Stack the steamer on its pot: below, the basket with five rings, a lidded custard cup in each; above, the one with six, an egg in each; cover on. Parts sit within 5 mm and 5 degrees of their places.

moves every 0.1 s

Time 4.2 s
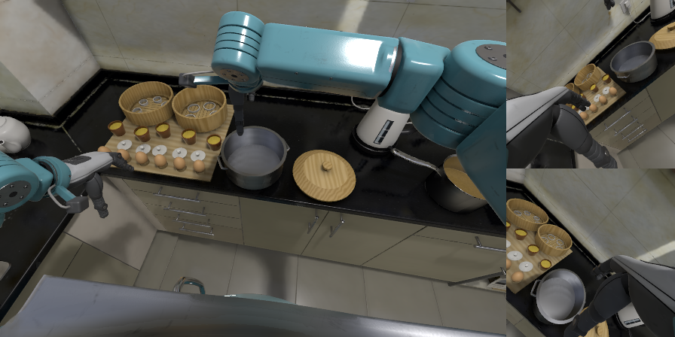C555 R494586347500600500511500599096t515488623i521606624m504606625e561538297 L423608308500600500489500401096t515512623i521394624m504394625e383584226 E506554

hold
L500501500
R500499500 L500503500
Re500502501 L500505500e500505500
Re500504501 L500507500e500509501
Re501506502 L500510500e500512501
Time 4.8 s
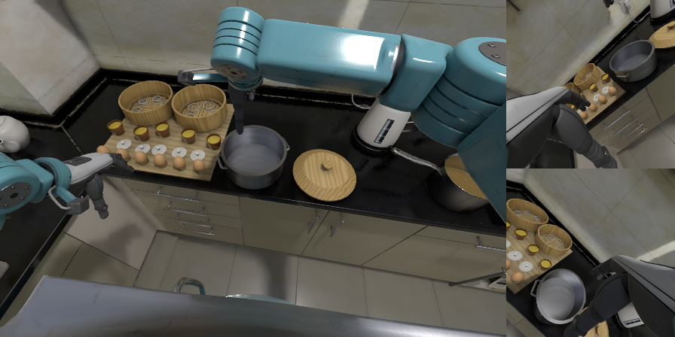C555 R494584347500600500511500599096t515488623i521606624m504606625e561537297 L423609308500600500489500401096t515512623i521394624m504394625e383584226 E506554

Re501506502 L500512501e500513501
Re500507502 L500515500e500514500
Re500508502 L500516500e501516500
Re500508503 L499519501e501519501
Re500509503 L500522501499500500500e501520502
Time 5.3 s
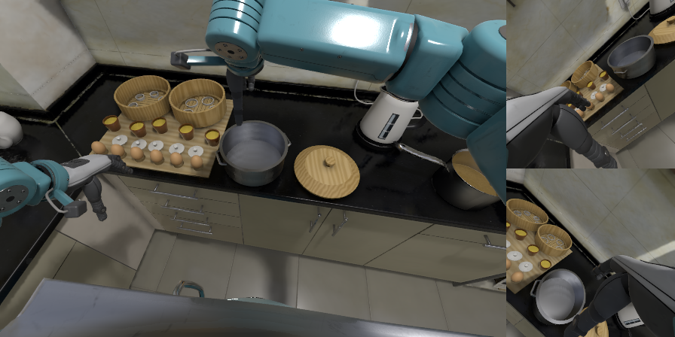C555 R494576345500600500511500599096t515488623i521606624m504606625e561533296 L422609307500600500489500401096t515512623i521394624m504394625e384584224 E506554

R500499500e500510503 L500524501e500520502
Re500511503 L500525501499500500500e500521503
Re499511504 L500526501498500500500e500523503
Re499511503 L500526501e501522503
Re499511503 L500527501498500500500e501522502
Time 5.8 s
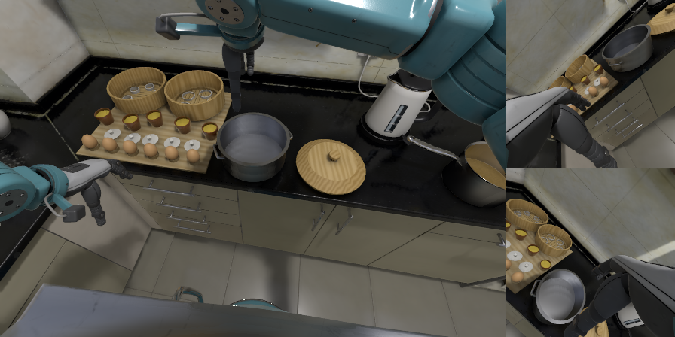C555 R494564342500600500511500599096t515488623i521606624m504606625e561527295 L422610304500600497489497401096t515512623i521394624m504394625e383584222 E506554

Re499511503 L500527501e501521502
Re498511503 L500527501498500500500e500521503
Re498511503 L500526501e500521503
R500500500e498511503 L500525501498500501500e500521504
Re498510503 L500523501e500519504
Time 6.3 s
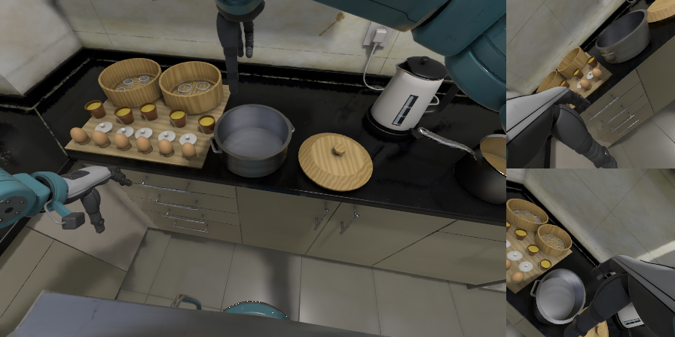C555 R494554339500600500511500599096t515488623i521606624m504606625e560522294 L422612301500600494489494401096t515512623i521394624m504394625e383585221 E506554

Re498508503 L500521501499500500500e500517503
Re499507502 L500519501499500500500e500515502
R500501500e499507502 L500516501499500500500e501513502
Re499506502 L500514500499500500500e501510502
L500511500499500500500e500508501
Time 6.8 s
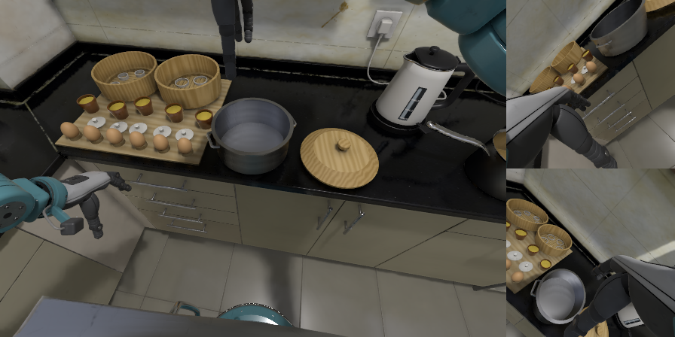C555 R493544336500600500511500599096t515488623i521606624m504606625e559516292 L422614298499600492489492401096t515512623i521394624m504394625e383583218 E506554

L500508500e501505502
L500505500e501503501
Le501502500
L500501500
hold
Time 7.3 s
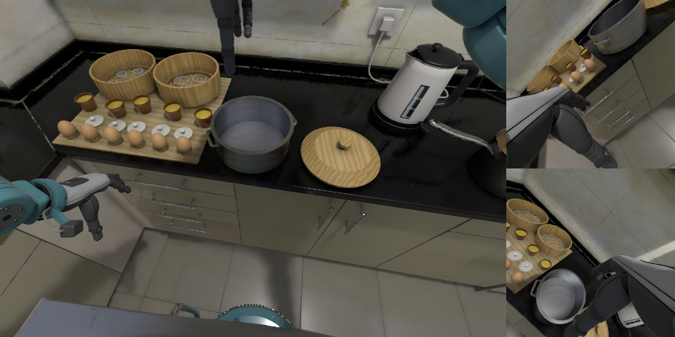C555 R493542335500600500511500599096t515488623i521606624m504606625e558515291 L421614298499600491489491401096t515512623i521394624m504394625e383583218 E506554

hold
B501501500
B504505502
B510512505
L499501501 B516519507
B521526509
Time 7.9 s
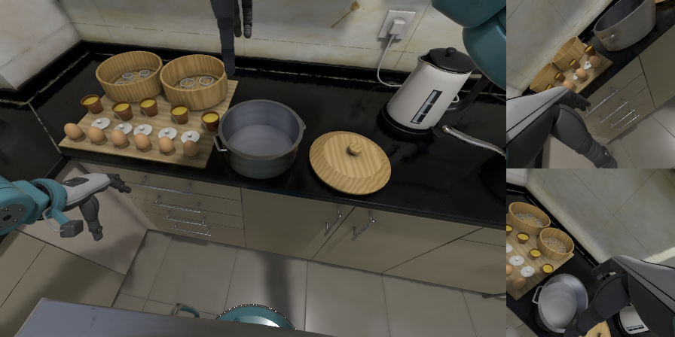C555 R493543335500600500511500599096t515488623i521606624m504606625e560515290 L421614298499600492489491401096t515512623i521394624m504394625e384583217 E506554

B526533512
B530538514
B534543516
B537547517
B540550518
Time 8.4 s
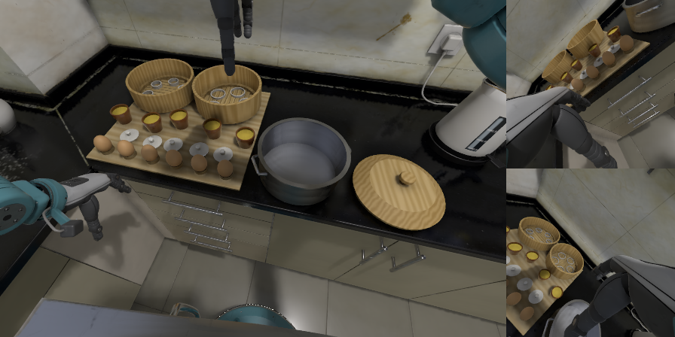C555 R493543335500600500511500599096t515488623i521606624m504606625e561515289 L421614298499600492489491401096t515512623i521394624m504394625e385583216 E506554

B541553519
B542554520
B543554520
B543554519
B541552519
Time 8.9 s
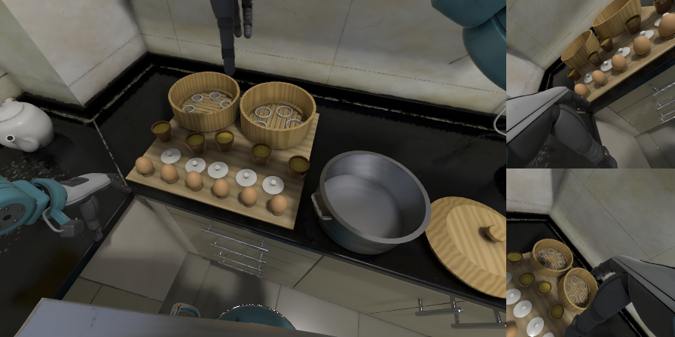C555 R493543335500600500511500599096t515488623i521606624m504606625e561515288 L421614298499600491489491401096t515512623i521394624m504394625e386583216 E506554

B539550518
B537546517
B533542515
B529537513
B525531511
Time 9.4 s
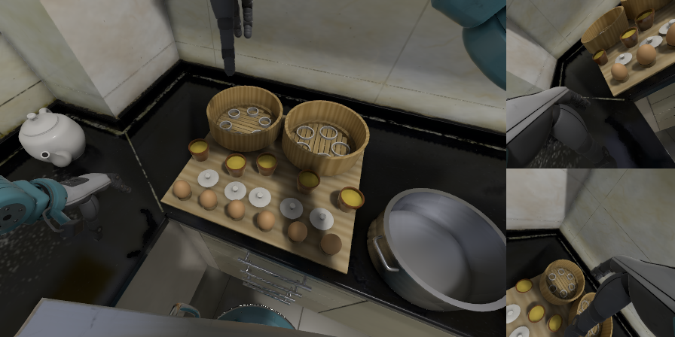C555 R493543335500600500511500599096t515488623i521606624m504606625e559515291 L422614298499600491489491401096t515512623i521394624m504394625e383583217 E506554

B520525510
B515518507
R501500499 B509511504
B504505502
hold
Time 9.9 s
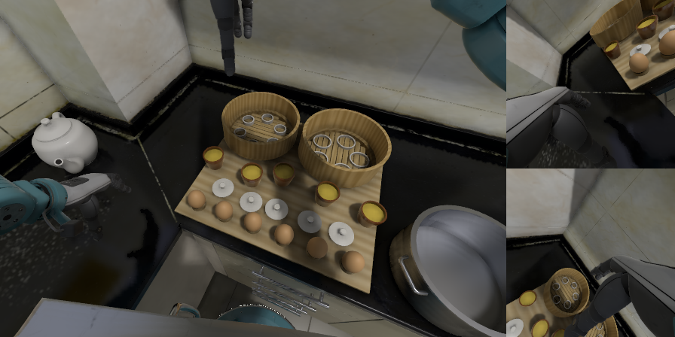C555 R493543335500600500511500599096t515488623i521606624m504606625e558515291 L422614298499600491489491401096t515512623i521394624m504394625e383583218 E506554

hold
hold
hold
R503504498500498500500t500502501i500498501m500497500 L498497499500503500500
R508509494500495500500t500508501i500492501m500492500e517500500 L496494497500507499500
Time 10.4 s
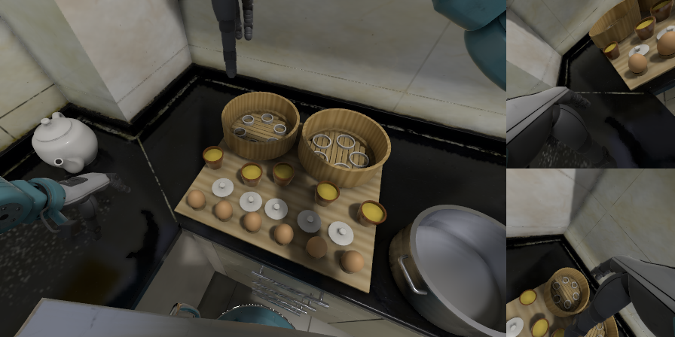C555 R494544334500600500509500600096t515489623i521604625m504605625e559516292 L421613298499600492486492401096t515512623i521394624m504394625e383582218 E506554

R515518489500490500500t500511501i500489501m500488500e531501499 L493489495500511499500
R521525484500486500500t500512500i500487500m500488500 L492485492501514499500
R525531480500483500500t500512500i500489500m500488500 L492482490501516500500
R527534479499481500500t500512500i500489500m500488500 L492482489501516500500
R528535478499481500500t500514500i500488500m500488500 L492482490501516499500
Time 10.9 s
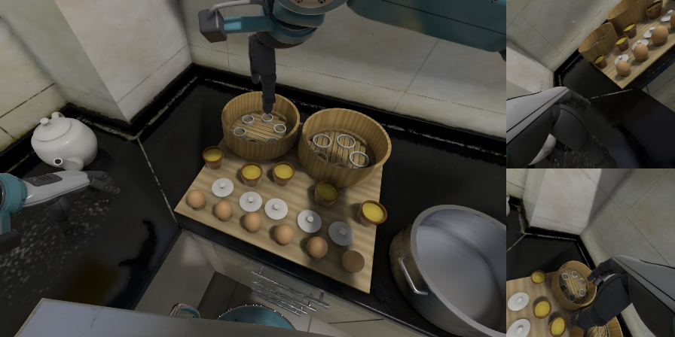C555 R506558325500600500481500598062t515508624i521585626m504585625e579523290 L417605293498600494461493408096t515512623i521394624m504394625e379576212 E506554

R528534479499481500500t500513500i500489500m500488500e544533488 L491483491501516499500
R528534478500481500500t500511500i500488500m500488500e544532483 L491483491501516499500
R528535479500481500500t500509500i500488500m500488500e544528478 L491483491501516499500
R529535478499481500500t500509500i500489500m500489500 L491483490500516499500
R529535478499481500500t500509500i500494500m500495500 L491483490500516500500
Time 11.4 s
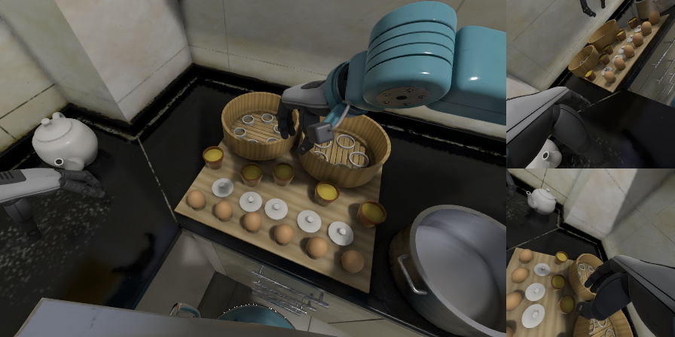C555 R520577314500600500449500586028t515524624i521567626m504567625e603538281 L412596288499600496436496423096t515512623i521394624m504394625e378573210 E506554

R528535479499481500500t500503500i500496500m500496500 L491483491501516500500
R528534479500481500500t500503500 L491483491501516499500
R528534479500481500500t500504499i500495499m500497499 L491482491501516499500
R528535478500480500500t500502500i500500499m500499500 L491482491500516500500
R528535478499480499500i500501500 L491483491500515500500
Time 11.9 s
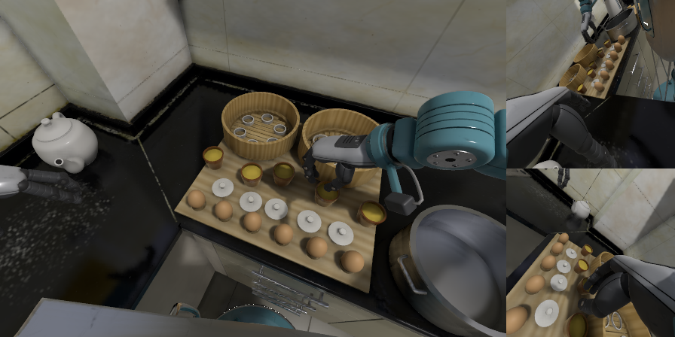C555 R534593304499600500425499566019t515530624i521562625m504564625e620548262 L408588284499600498418498443096t515512623i521394624m504394625e376570211 E506554

R528535479499481499500 L491483491500515499500
R528535479500481500500 L491483491501516499500
R528534479500481500500 L491484492501516499500
R526533480500482500500 L492487492501515500500
R522530483500484500500 L493491493500513500500
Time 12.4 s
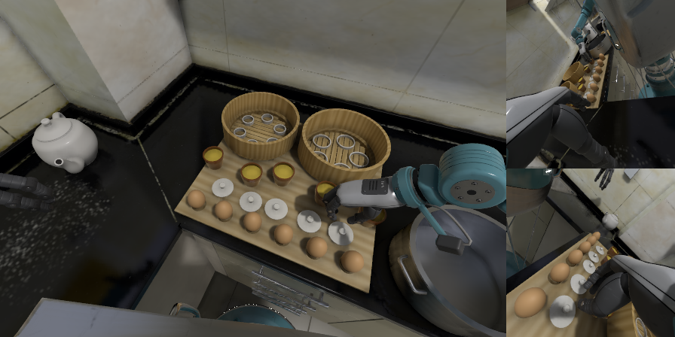C555 R549612292500600500406500535020t515529624i521564625m504564625e629550246 L403579279500600501405500470096t515512623i521394624m504394625e374567215 E506554

R514524489500489500500 L495499496500508500500
R507517495 L498504498
R502509499 L500505499
R501503500500500499500
R500500500
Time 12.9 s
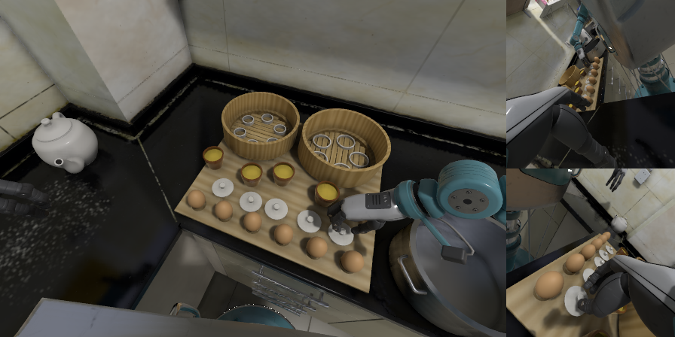C555 R552618290500600500404500528020t515529624i521564625m504564625e630551243 L403580278500600500403500474096t515512623i521394624m504394625e374568215 E506554

hold
hold
R499505500e499499503
R499511500
R500514500
R500513500t500503500i500497500m500497500
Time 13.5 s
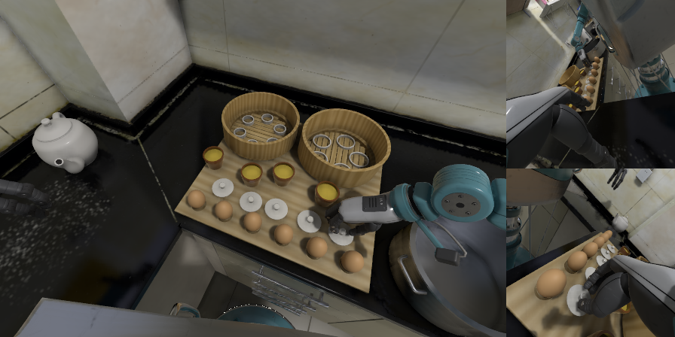C555 R552622290500600500404500528020t515529624i521564625m504564625e629552244 L403580278500600500403500474096t515512623i521394624m504394625e374568215 E506554

R500509500t500505500i500495500m500495500
R500504500t500505500i500495500m500495500
Rt500505500i500494500m500494500
Rt500500499i500494500m500494500
R500501500t500499500i500494500m500494500
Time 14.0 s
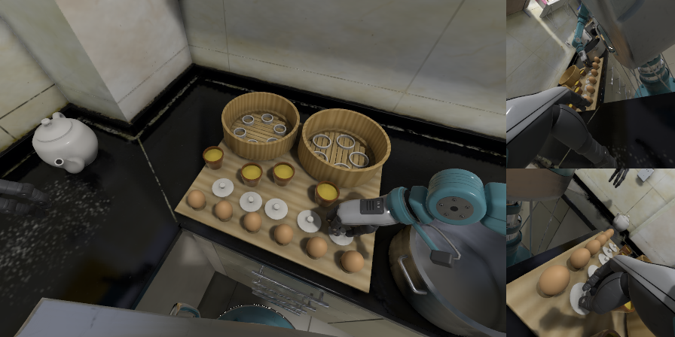C555 R552624290500600500404500528010t515533625i521558626m504558626e629553244 L403580278500600500403500474096t515512623i521394624m504394625e374568215 E506554

Rt500504499i500498499m500500499
Rt501510498i500497498m500500499
Rt501515496i499496498m500500499
Ri499494498m500498499
R500499500m500497499
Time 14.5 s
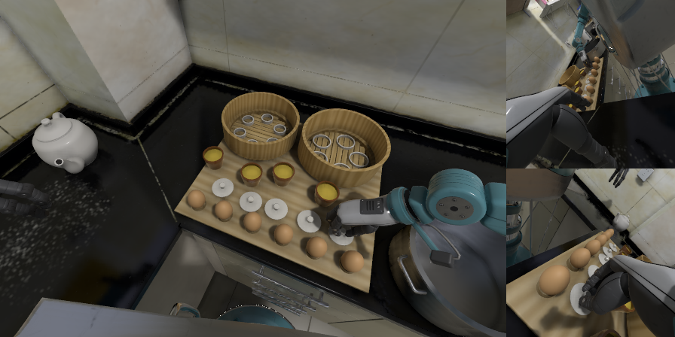C555 R552624290500600500404500528008t515534624i521557626m504557625e629553244 L403580278500600500403500474096t515512623i521394624m504394625e374568215 E506554

R500496501
R500489501i500493497
R500481500t501509497
R502475501t501507498i500495498
R506471504
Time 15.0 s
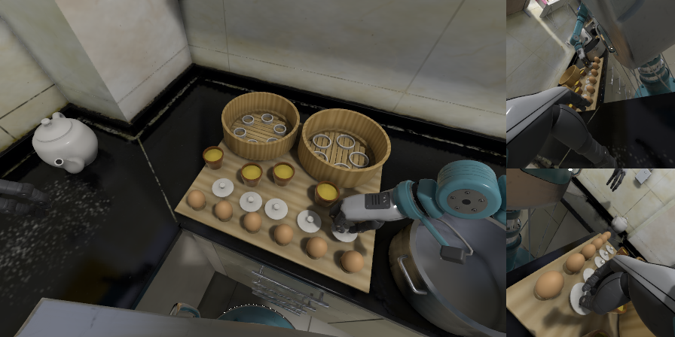C555 R552619290500600500404500528007t515535624i521557625m504557625e630550243 L403580278500600500403500474096t515512623i521394624m504394625e374568215 E506554

R513473507t501508498
R521480511
R528488514
R531494516
R528499515
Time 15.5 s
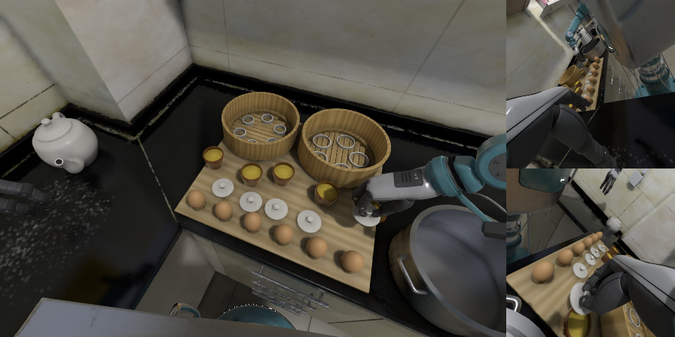C555 R563608296500600500404500528008t515534624i522557625m504557625e632546239 L403580278500600500403500474096t515512623i521394624m504394625e374568215 E506554

R522503512
R514506508
R507507504
R502506501
hold
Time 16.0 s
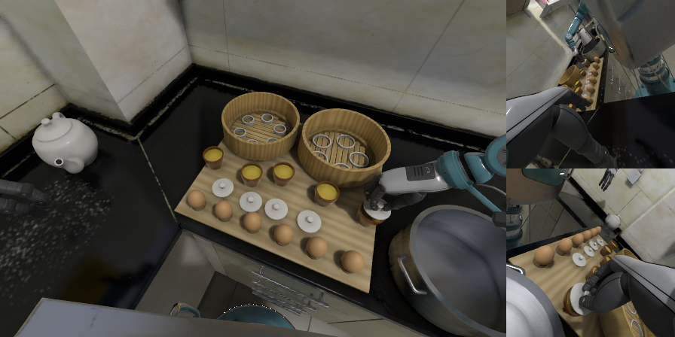C555 R570610300500600500404500528008t515534624i522557625m504557625e632546238 L403580278500600500403500474096t515512623i521394624m504394625e374568215 E506554

hold
R500500500
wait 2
R500504500
R499508500
R499510500
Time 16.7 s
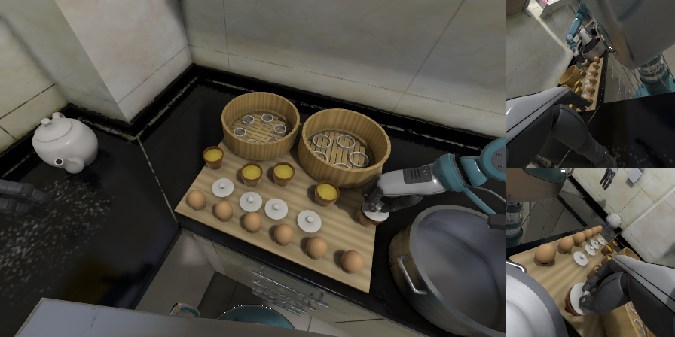C555 R570612300500600500404500528008t515534624i522557625m504557625e632547239 L403580278500600500403500474096t515512623i521394624m504394625e374568215 E506554

R500509500t500506498i499497499m500498499
R500506500t500502500i500499500m500499500
Rt500499500i500501500m500501500
Rt500499500m500502500
Rt500499500i500502500m500503500
Rt500498500i500503500m500503500
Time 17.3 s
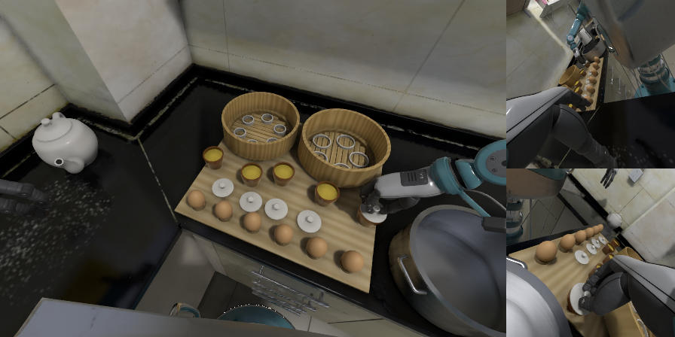C555 R570615300500600500404500528011t515532625i521558625m504558625e632548239 L403580278500600500403500474096t515512623i521394624m504394625e374568215 E506554

Rt500495499i500507500m500507500
Ri500507500m500508500
Rt500498500i500506500m500507501
Ri500502500
Rt500501500i500499500m500500501
Rt500501500
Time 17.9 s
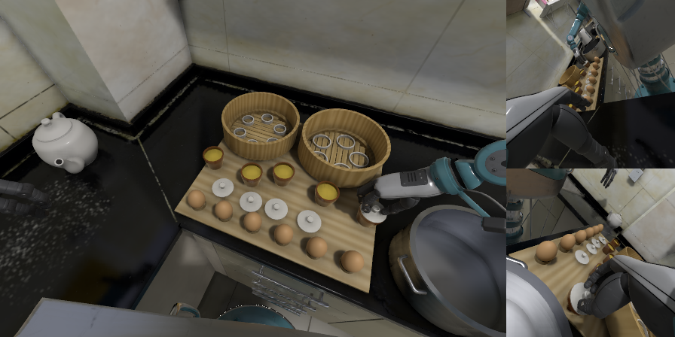C555 R570615300500600500404500528022t515529624i521565625m504566625e632548239 L403580278500600500403500474096t515512623i521394624m504394625e374568215 E506554

Rm501499500
Rm501499500
hold
Rm500499500
hold
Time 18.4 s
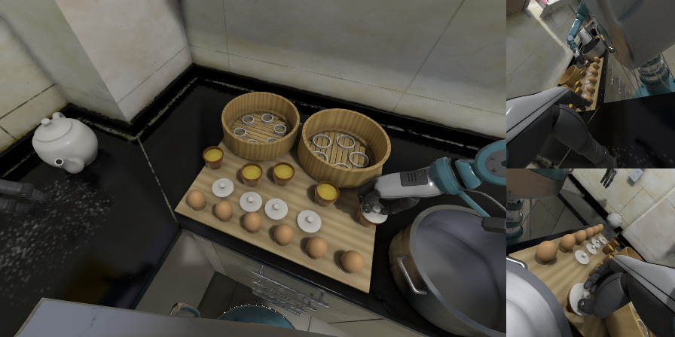C555 R570615300500600500404500528020t515529624i521564625m505565625e632548239 L403580278500600500403500474096t515512623i521394624m504394625e374568215 E506554

Rm499499500
hold
R500498500
R500493500
R499485500
